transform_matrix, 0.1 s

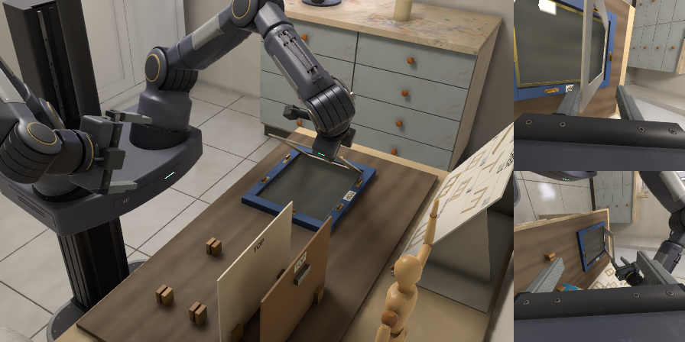R 373 -173 294, -10 88 -47, -6 47 88, 110. L 540 235 180, -27 60 -75, -9 76 64, 50. Base. Camera 1031 -652 794, -52 64 -56, 78 63 1
right matrix: -0.993 -0.058 -0.099 0.373 -0.115 0.469 0.876 -0.173 -0.004 0.881 -0.472 0.294; gripper: 0.110
left matrix: -0.958 -0.088 -0.272 0.540 -0.241 0.760 0.604 0.235 0.153 0.644 -0.749 0.180; gripper: 0.050
base: 0.000 0.000 0.000

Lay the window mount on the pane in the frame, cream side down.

right matrix: -0.993 -0.058 -0.100 0.373 -0.115 0.469 0.876 -0.173 -0.004 0.881 -0.472 0.294
left matrix: -0.958 -0.088 -0.272 0.544 -0.241 0.760 0.603 0.208 0.154 0.644 -0.749 0.157
